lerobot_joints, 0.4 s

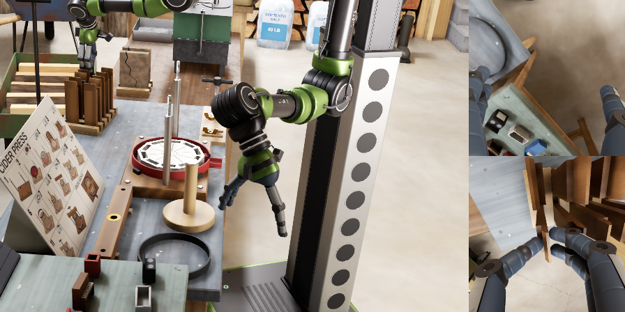R joints 37 36 46 -36 -80 -91, 526 -619 169, 4 7 -100, 49 87 8, 7, tips 0 -13 145, 12 11 146, -12 11 147. L joints 29 -4 109 -41 -102 -99, 355 452 211, 0 0 -100, -50 86 0, 126, tips 0 75 145, 12 -74 147, -12 -74 147. Torso joints 738. Base. Camera 838 1478 905, -35 -83 -44, -93 35 8
{"right_j1.pos": 36.9, "right_j2.pos": 36.2, "right_j3.pos": 46.4, "right_j4.pos": -35.7, "right_j5.pos": -79.5, "right_j6.pos": -91.3, "right_grip.pos": 5, "right_thumb_x.pos": 0.0, "right_thumb_y.pos": -13.0, "right_thumb_z.pos": 145.2, "right_index_x.pos": 11.5, "right_index_y.pos": 11.0, "right_index_z.pos": 146.5, "right_middle_x.pos": -11.5, "right_middle_y.pos": 10.6, "right_middle_z.pos": 146.7, "left_j1.pos": 29.0, "left_j2.pos": -3.7, "left_j3.pos": 108.5, "left_j4.pos": -41.1, "left_j5.pos": -102.3, "left_j6.pos": -98.8, "left_grip.pos": 100, "left_thumb_x.pos": 0.0, "left_thumb_y.pos": 75.2, "left_thumb_z.pos": 145.4, "left_index_x.pos": 11.5, "left_index_y.pos": -74.1, "left_index_z.pos": 146.5, "left_middle_x.pos": -11.5, "left_middle_y.pos": -74.1, "left_middle_z.pos": 146.5, "t1.pos": 738.4, "forward.pos": 0.0, "left.pos": 0.0, "turn_left.pos": 0.0}

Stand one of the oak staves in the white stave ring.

{"right_j1.pos": 36.9, "right_j2.pos": 35.8, "right_j3.pos": 48.4, "right_j4.pos": -35.5, "right_j5.pos": -80.9, "right_j6.pos": -92.2, "right_grip.pos": 0, "right_thumb_x.pos": 0.0, "right_thumb_y.pos": -3.2, "right_thumb_z.pos": 141.7, "right_index_x.pos": 11.5, "right_index_y.pos": 3.3, "right_index_z.pos": 144.0, "right_middle_x.pos": -11.5, "right_middle_y.pos": 2.2, "right_middle_z.pos": 144.3, "left_j1.pos": 29.0, "left_j2.pos": -3.7, "left_j3.pos": 108.5, "left_j4.pos": -41.0, "left_j5.pos": -102.3, "left_j6.pos": -98.8, "left_grip.pos": 100, "left_thumb_x.pos": 0.0, "left_thumb_y.pos": 75.2, "left_thumb_z.pos": 145.4, "left_index_x.pos": 11.5, "left_index_y.pos": -74.1, "left_index_z.pos": 146.5, "left_middle_x.pos": -11.5, "left_middle_y.pos": -74.1, "left_middle_z.pos": 146.5, "t1.pos": 738.4, "forward.pos": 0.0, "left.pos": 0.1, "turn_left.pos": 0.0}
